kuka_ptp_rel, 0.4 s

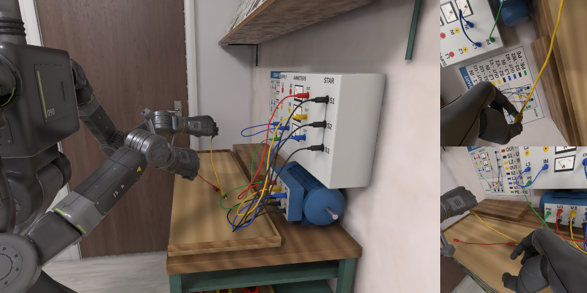R joints 20 30 -33 122 51 -60 50, 380 -3 138, -19 72 -67, 97 26 0, 15, tips 15 26 124, 15 67 126, 6 44 74, -10 40 66, -21 39 60. L joints 15 28 -29 121 -31 -71 -16, 504 288 172, 51 79 -34, -86 50 -12, 1, tips 13 -34 125, 16 -57 127, 7 -44 66, -10 -42 59, -22 -40 54. Torso joints 368. Base. Camera 415 -754 418, 11 96 -28, 99 -11 -1

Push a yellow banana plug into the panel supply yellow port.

R: PTP_REL {A1 1.86, A2 -2.53, A3 -1.37, A4 -2.59, A5 -1.26, A6 -0.27, A7 0.00}
R: GRIP(14.4)
L: PTP_REL {A1 2.52, A2 6.18, A3 -2.95, A4 6.58, A5 1.48, A6 4.30, A7 -8.40}
L: GRIP(0.0)
